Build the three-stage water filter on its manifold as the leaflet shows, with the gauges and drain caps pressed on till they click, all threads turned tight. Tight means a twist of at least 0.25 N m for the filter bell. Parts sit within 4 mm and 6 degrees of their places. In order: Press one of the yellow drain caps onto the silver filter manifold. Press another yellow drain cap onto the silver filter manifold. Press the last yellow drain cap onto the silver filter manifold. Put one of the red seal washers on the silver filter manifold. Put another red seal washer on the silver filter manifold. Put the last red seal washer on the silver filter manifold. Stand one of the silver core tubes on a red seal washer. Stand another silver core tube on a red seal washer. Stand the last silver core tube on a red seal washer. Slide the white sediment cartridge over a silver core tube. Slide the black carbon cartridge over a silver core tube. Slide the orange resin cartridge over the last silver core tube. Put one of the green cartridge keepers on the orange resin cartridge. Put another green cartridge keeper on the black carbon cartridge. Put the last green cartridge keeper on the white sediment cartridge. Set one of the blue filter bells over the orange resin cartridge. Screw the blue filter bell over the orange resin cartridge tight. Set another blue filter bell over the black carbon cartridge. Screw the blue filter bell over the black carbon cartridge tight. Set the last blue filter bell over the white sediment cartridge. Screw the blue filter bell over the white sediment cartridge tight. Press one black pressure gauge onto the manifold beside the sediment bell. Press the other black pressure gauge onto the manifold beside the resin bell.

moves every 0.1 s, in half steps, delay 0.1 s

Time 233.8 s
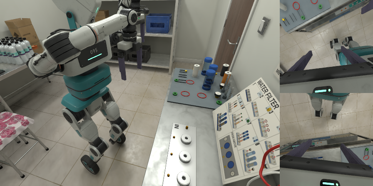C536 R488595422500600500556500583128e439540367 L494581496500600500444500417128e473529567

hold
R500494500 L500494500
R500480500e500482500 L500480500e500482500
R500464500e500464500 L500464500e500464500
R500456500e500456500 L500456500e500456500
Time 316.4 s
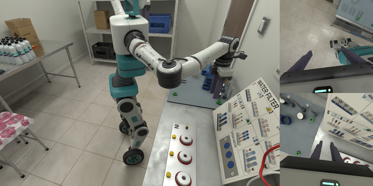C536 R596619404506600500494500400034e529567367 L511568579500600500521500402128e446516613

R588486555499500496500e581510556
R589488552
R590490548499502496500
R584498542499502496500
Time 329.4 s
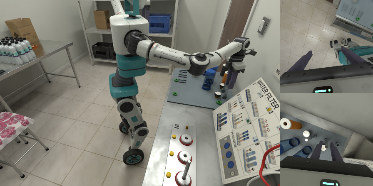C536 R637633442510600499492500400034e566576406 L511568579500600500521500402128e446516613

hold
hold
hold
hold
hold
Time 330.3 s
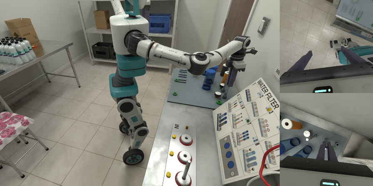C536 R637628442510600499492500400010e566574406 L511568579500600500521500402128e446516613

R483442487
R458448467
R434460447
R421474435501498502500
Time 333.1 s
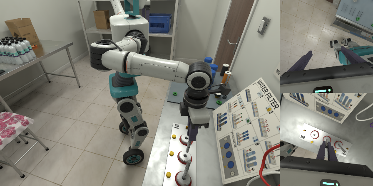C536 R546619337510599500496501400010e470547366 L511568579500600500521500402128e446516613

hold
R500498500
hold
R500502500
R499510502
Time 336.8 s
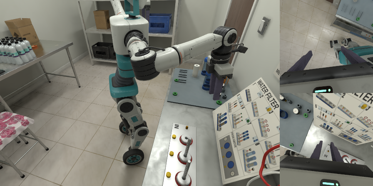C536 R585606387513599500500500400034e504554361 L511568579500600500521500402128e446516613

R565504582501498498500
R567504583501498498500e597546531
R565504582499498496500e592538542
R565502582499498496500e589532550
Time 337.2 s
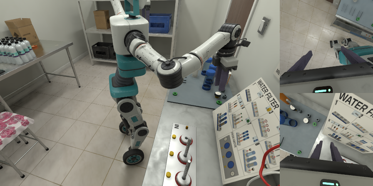C536 R601607407516599500502500400034e532568369 L511568579500600500520500402128e446516613

R563506583501498498500
R565504582501498496500
R565506582e571506561
R565506582499498496500e567496564
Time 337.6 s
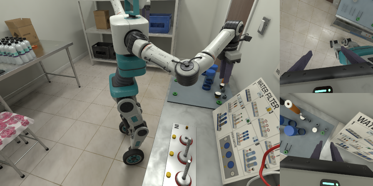C536 R613608423516599501503500400034e546572379 L511568579500600500521500402128e446516613

R565506582e563494569
R565508582501498496500
R565508582501498496500
R565510582501498496500
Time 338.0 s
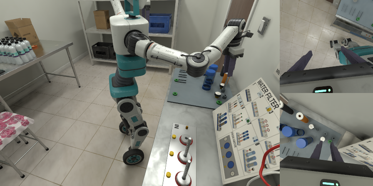C536 R628610441518598501504500400034e560571395 L511568579500600500521500402128e446516613

R564512580
R558520572501498496500
R547526558
R528530531
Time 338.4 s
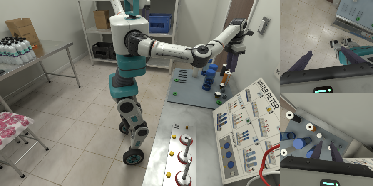C536 R640613458519598501506500400034e569569413 L511568579500600500521500402128e446516613

R510530509
R501522498
hold
hold
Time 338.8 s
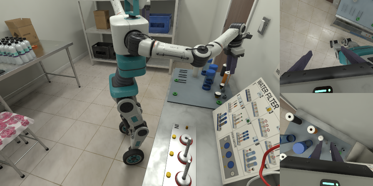C536 R643618461520598501506500400034e570571418 L511568579500600500521500402128e446516613

hold
R501518498
R503538497
R503552497
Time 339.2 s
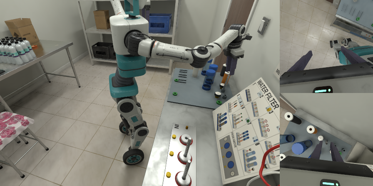C536 R643621460520598501506500400034e570572417 L511568579500600500521500402128e446516613

R501556498
R500546500
R500532500
R498516499
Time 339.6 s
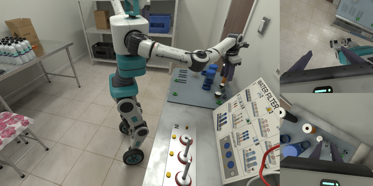C536 R643631460520598502506500400034e569577416 L511568579500600500521500402128e446516613

hold
hold
R502498501500500500466
hold
R500500500
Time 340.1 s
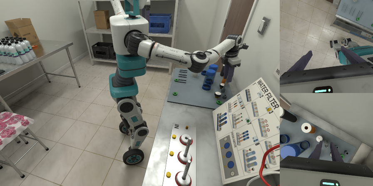C536 R643632460520598501506500400034e569578416 L511568579500600500521500402128e446516613

hold
hold
hold
R500498500
R500482500
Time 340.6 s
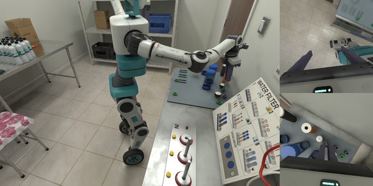C536 R643632460520598501506500400010e569578416 L511568579500600500521500402128e446516613

R500462500
R493448494
R484446483
R465454458
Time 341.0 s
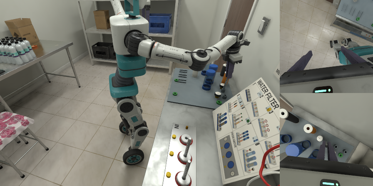C536 R642625460520598501506500400010e569575416 L511568579500600500521500402128e446516613

R446466438
R436476427499498502500
R431484425
R431490425
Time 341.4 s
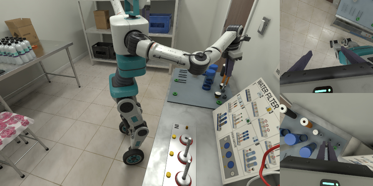C536 R632617448521598501506500400010e563574401 L511568579500600500521500402128e446516613

R431494423
R432496421
R429496422
R429498422499498502500
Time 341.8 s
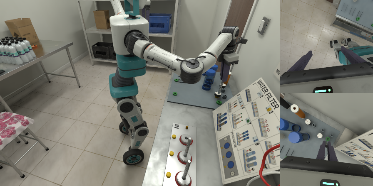C536 R615615429520598501506500400010e546572379 L511568579500600500521500402128e446516613

R431498423
R431500423
R431500423
R431500423501498502500
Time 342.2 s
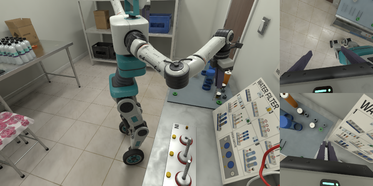C536 R602615414520598501507500400010e531568369 L511568579500600500521500402128e446516613

R433498424
R433498424500498500500
R431500423
R431502423
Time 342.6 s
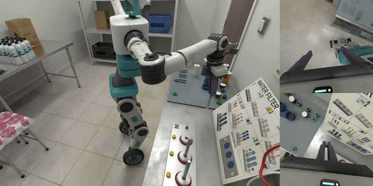C536 R585615395520598502509500400010e501553361 L511568579500600500521500402128e446516613

R431502423
R433502424499498502500e409468512
R433502424e420480516
R431504423e421482520
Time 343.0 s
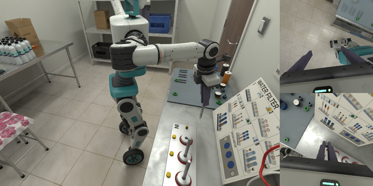C536 R572615380520598502509500400010e485546363 L511568579500600500521500402128e446516613

R433504426e429488522
R439506432
R449510441
R464514460
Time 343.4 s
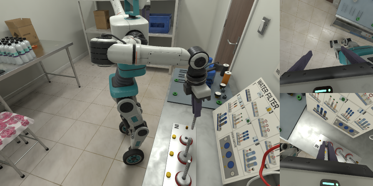C536 R558616364520598502510500400010e470543367 L511568579500600500521500402128e446517613

R480516477
R491512489
R499504498
hold
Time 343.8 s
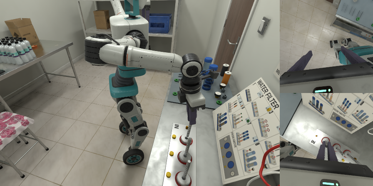C536 R553619358519598502510500400010e466543369 L511568579500600500521500402128e446517613

hold
R499510502
R497522503
R498526501
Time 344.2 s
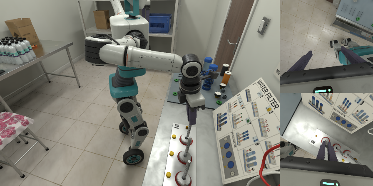C536 R553620358519598502510500400010e466543369 L511568579500600500521500402128e446516613

R500524500
R500524500
R500520500
R500512500
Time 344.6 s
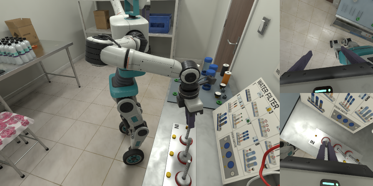C536 R552626358519598502510500400010e467544368 L511568579500600500521500402128e446516613

hold
hold
R500502500500500500518
hold
hold
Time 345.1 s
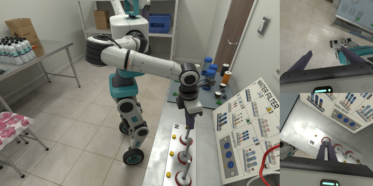C536 R552627358519598502510500400010e467544368 L511568579500600500521500402128e446516613

hold
hold
hold
R500486500
